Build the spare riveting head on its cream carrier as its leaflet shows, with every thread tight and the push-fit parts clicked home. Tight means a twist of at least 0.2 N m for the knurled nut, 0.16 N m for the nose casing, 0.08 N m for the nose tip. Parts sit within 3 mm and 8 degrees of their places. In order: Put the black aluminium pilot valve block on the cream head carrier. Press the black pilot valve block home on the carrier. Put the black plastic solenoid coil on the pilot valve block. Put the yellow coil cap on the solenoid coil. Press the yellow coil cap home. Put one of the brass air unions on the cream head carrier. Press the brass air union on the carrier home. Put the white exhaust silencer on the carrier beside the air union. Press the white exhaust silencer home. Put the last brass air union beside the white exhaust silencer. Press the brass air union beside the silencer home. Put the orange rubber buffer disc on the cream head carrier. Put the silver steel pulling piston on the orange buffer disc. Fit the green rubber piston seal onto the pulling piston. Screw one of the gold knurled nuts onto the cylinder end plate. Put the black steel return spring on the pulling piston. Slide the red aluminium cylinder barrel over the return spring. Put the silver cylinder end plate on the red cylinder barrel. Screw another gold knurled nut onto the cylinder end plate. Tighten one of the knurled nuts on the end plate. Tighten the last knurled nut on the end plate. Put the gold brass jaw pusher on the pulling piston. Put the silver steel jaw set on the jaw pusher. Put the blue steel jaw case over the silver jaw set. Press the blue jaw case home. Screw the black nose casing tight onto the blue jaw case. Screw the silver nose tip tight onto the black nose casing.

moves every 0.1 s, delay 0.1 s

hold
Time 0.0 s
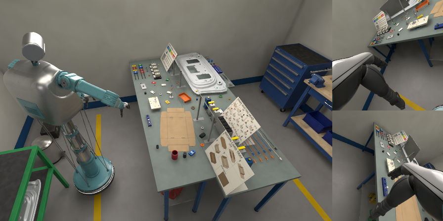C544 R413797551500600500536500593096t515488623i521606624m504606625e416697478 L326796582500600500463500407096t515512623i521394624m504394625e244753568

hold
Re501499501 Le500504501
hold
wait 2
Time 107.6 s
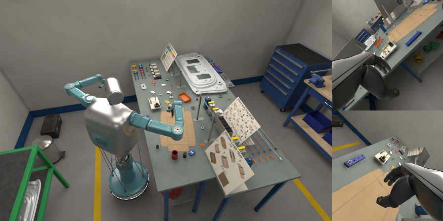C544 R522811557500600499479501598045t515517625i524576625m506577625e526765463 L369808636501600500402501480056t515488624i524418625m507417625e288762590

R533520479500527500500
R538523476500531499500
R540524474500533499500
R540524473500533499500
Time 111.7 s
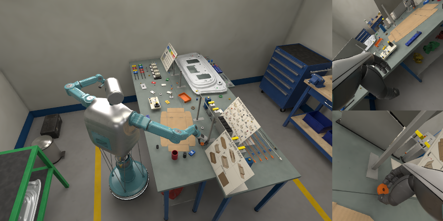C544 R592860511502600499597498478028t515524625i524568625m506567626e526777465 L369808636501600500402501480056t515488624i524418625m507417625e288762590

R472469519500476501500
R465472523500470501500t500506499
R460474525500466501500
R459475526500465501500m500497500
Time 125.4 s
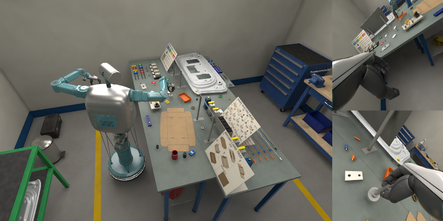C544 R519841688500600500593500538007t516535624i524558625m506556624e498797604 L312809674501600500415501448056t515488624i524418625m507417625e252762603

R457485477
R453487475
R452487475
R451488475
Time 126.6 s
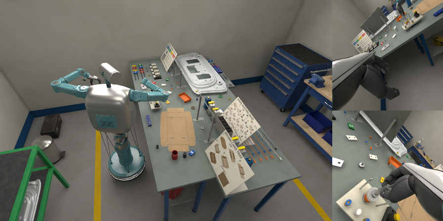C544 R475834665500600500593500537007t516535624i524558625m506556624e502793603 L312809674501600500415501448056t515488624i524418625m507417625e252762603

R500501500
hold
hold
R498502501499500497500e498495507
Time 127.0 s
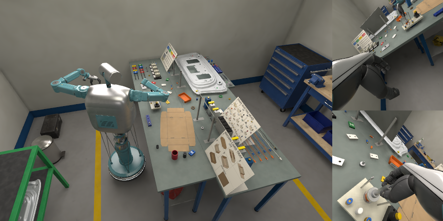C544 R475834665500600500593500537007t516535624i524558625m506556624e502793603 L312808674501600501415501448056t515488624i524418625m507417625e252762603

R497504501498500494500e497491512
R497506501499500495500e497494509
R499507500
R500508499
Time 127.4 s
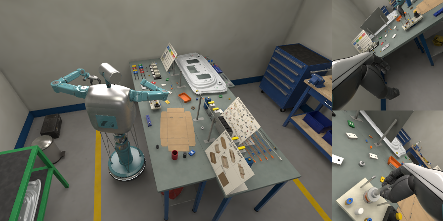C544 R474836666506600498593495537007t516535624i524558625m506556624e501791606 L312809674501600500415501448056t515488624i524418625m507417625e252762603

R500507499
hold
hold
hold
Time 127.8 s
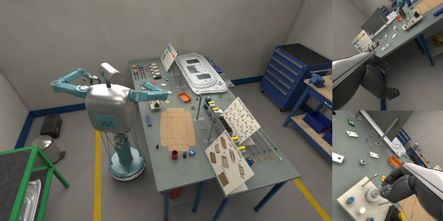C544 R474839665506600498593496537007t516535624i524558625m506556624e500792606 L312808674501600501415501448056t515488624i524418625m507417625e252762603

hold
R500501500t500509497i499495498m500497498
Rt500499500i500499500m500499500
Ri500501500m500501500
R500500500t500499500i500502500m500502500
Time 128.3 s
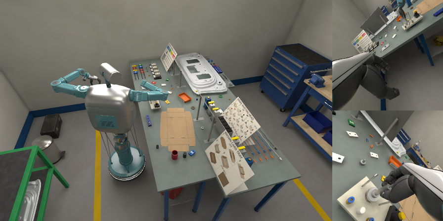C544 R474839665506600498593496537010t515534624i524559625m506557625e500792606 L312808674501600501415501448056t515488624i524418625m507417625e252762603

R500496500t500498500i500502500m500503500
R500490500t500497500i500502500m500503500
R500482500500497499500t500497500i500503500m500503500
R501476499500494500500t500499500i500502500e507485499
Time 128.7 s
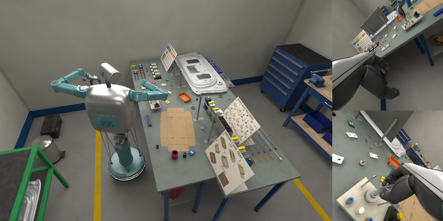C544 R474835665506600498592495539016t515531624i524562625m506561625e501791606 L312808674501600501415501448056t515488624i524418625m507417625e252762603

R501475497500487500500t500493500i500507500m500509500e513481493
R502476496500481501500t500492500i500508500m500510500
R502481494499474501500
R502485494500469501500t500496500
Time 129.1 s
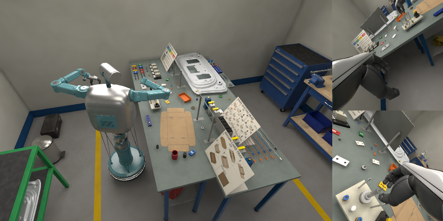C544 R475824663506600500575496566032t515523624i524571625m506571625e508783600 L312809674501600501415501448056t515488624i524418625m507417625e252762603

R502488493500466502500
R503488492499465502500i500501500
R503488492499465502500
R503489493500465502500
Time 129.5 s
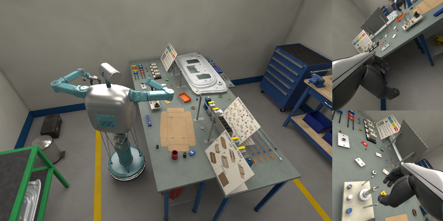C544 R476820661504600501540498592034t515522624i524572625m506572625e516775585 L312808674501600501415501448056t515488624i524418625m507417625e252762603

R503488493500465502500
R503489493499466502500
R503489493499466502500
R503489493499465501500
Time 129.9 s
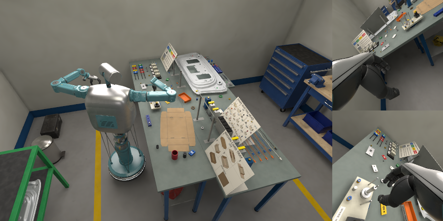C544 R477815657501600501490499600035t515522624i524572625m506572625e519767572 L312808674501600501415501448056t515488624i524418625m507417625e252762603

R503488494499465501500
R502488494499466501500
R502489495499469501500
R502491495499474500500
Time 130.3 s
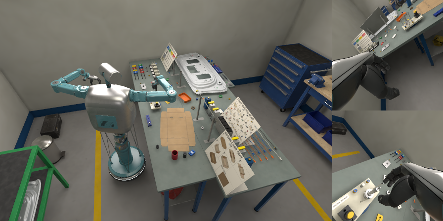C544 R478810655500600500445500584035t515522624i524572625m506572625e519765569 L312808674501600501415501448056t515488624i524418625m507417625e252762603

R501494496500481500500
R500496497500488500500
R500498499499494500500
hold
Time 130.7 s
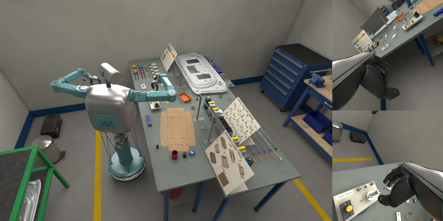C544 R478808654500600500430500571035t515522624i524572625m506572625e519766571 L312808674501600501415501448056t515488624i524418625m507417625e252762603

hold
R500500500500500500500
hold
B498499499
B494497498
B489494497
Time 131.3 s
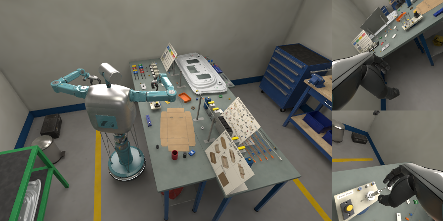C544 R478808653500600499430501571035t515522624i524572625m506572625e519766570 L312809673501600500415501448056t515488624i524418625m507417625e252762602

B482491495
B476488493
B471485492
B466482490
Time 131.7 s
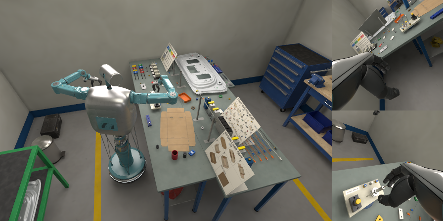C544 R483808642500600499431501572035t515522624i524572625m506572625e523766557 L317809666501600500414501449056t515488624i524418625m507417625e257762594

B460479488
B455477487
B451475486
B448474485
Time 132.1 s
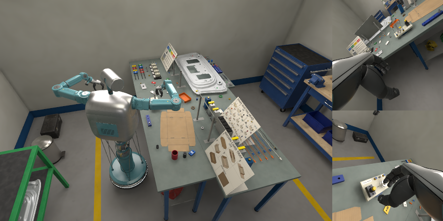C544 R493808619500600499434501575035t515522624i524572625m506572625e530766531 L328809649501600500412501452056t515488624i524418625m507417625e266762579

B445472484
B442471483
B439469483
B438468482
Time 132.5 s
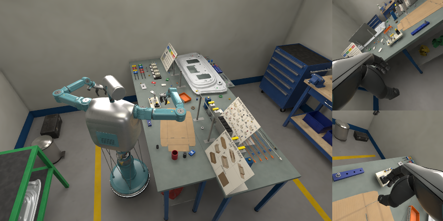C544 R505808588500600499438501578035t515522624i524572625m506572625e538766497 L342809625501600500410501457056t515488624i524418625m507417625e276762558

B437468482
B436468481
B436468481
B436468482
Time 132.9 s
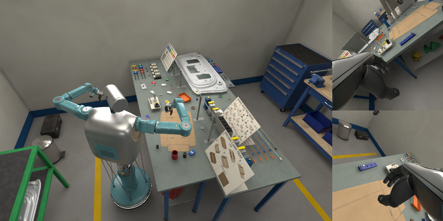C544 R517808551500600499442501582035t515522624i524572625m506572625e544766458 L356809597501600500407501462056t515488624i524418625m507417625e286762534

B438469483
B440470483
B442471483
B445472484
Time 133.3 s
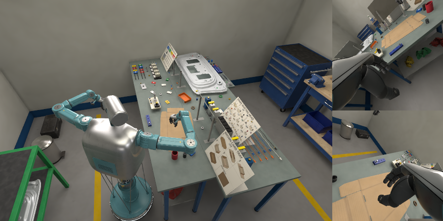C544 R526808515500600499447500585035t515522624i524572625m506572625e548766421 L368808570501600500406501467056t515488624i524418625m507417625e295762511

B448473485
B452475486
B456478487
B461481489
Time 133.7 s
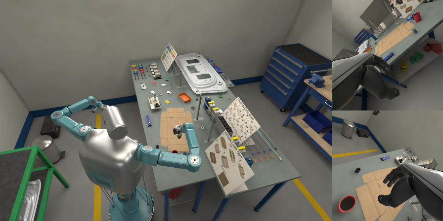C544 R532808484500600499450500587035t515522624i524572625m506572625e550766391 L377808547501600500404501471056t515488624i524418625m507417625e301762492

B467483490
B472485492
B477488493
B483491495
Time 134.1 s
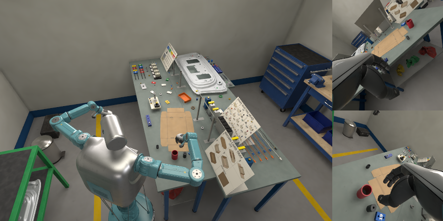C544 R535808465500600499453500588035t515522624i524572625m506572625e551766373 L381808532501600500403501474056t515488624i524418625m507417625e304762480

B489494497
hold
B496497498
B489491496
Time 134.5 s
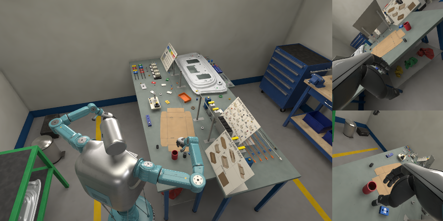C544 R536808460500600499454500589035t515522624i524572625m506572625e551766369 L383808528501600500403501475056t515488624i524418625m507417625e305762477

B479482493
B470474490
B463468487
B457463486
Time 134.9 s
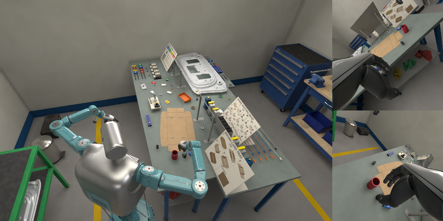C544 R541808444500600499456501590035t515522624i524572625m506572625e554766350 L390808516501600500403501477056t515488624i524418625m507417625e312762466

B453460485
B451459484
B452460483
B454461484
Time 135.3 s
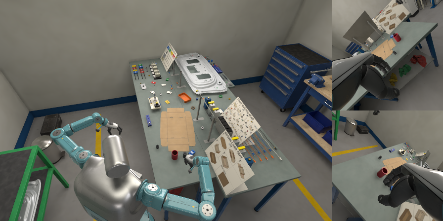C544 R550808412500600499460500592035t515522624i524572625m506572625e559766316 L403808491501600500402501482056t515488624i524418625m507417625e322762444

B459464486
B464469488
B471476490
B480483493
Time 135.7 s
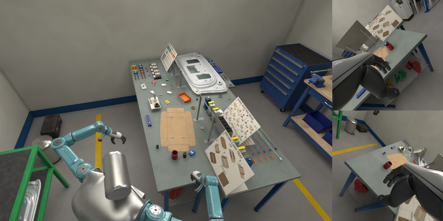C544 R557808384500600500464500593035t515522624i524572625m506572625e562766290 L413808469501600500401501486056t515488624i524418625m507417625e330762427

B489491496
B495495498
B494490497
B488478494
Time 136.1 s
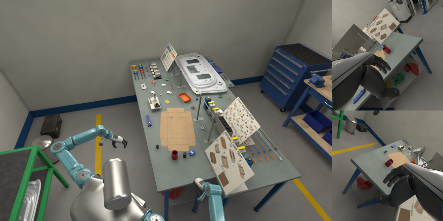C544 R559808377500600499465501594035t515522624i524572625m506572625e563766284 L415809464501600500401501487056t515488624i524418625m507417625e332762423

B480465490
B474456487
B471451486
B470449485
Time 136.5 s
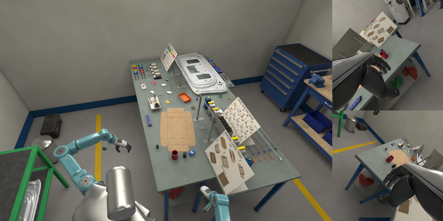C544 R569808357500600499468501595035t515522624i524572625m506572625e571766261 L429808448501600500400501491056t515488624i524418625m507417625e345762408

B471450485
B474455487
B478464490
B484474492
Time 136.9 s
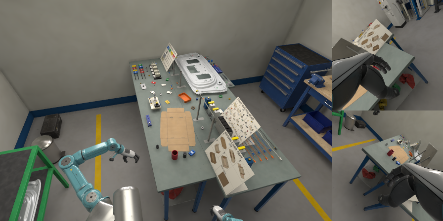C544 R582808329499600500472500596035t515522624i524572625m506572625e578766235 L445808426501600500400501495056t515488624i524418625m507417625e359762391

B492486496
hold
hold
hold
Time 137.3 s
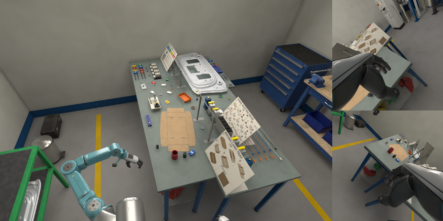C544 R584808322499600500473500596035t515522624i524572625m506572625e580766231 L449808421501600500400501496056t515488624i524418625m507417625e362762388

hold
hold
hold
hold
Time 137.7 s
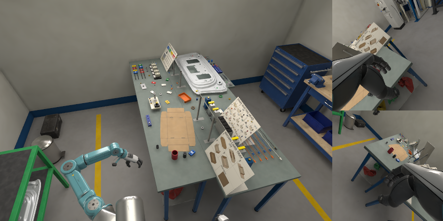C544 R584808323500600499473500596035t515522624i524572625m506572625e580766231 L449808421501600500400501496056t515488624i524418625m507417625e362762388

hold
hold
hold
hold
